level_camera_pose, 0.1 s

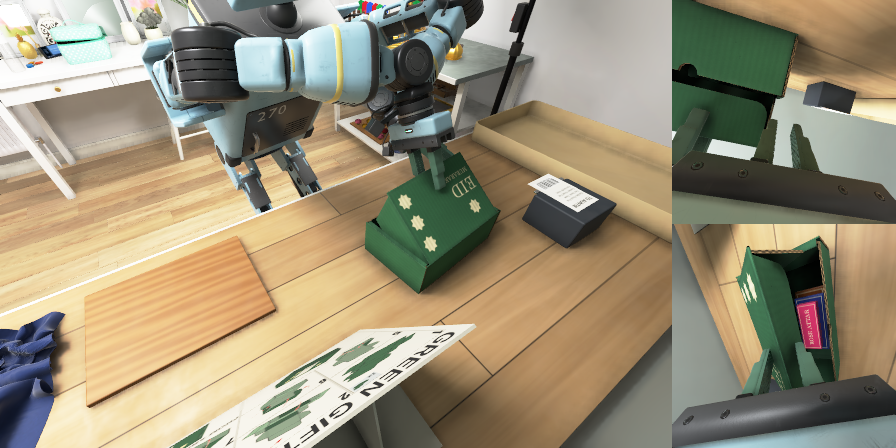R 174 355 481, 29 88 -37, -53 47 71, 32. L 237 379 600, 61 28 -74, 77 2 64, 20. Base. Camera 503, -2 69 72, 100 2 0
R544589370529588463447547571032 L559595400561528426577502564020 B500500500

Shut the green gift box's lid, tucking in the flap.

R542594372537580453453560565031 L563593404561528426577502564020
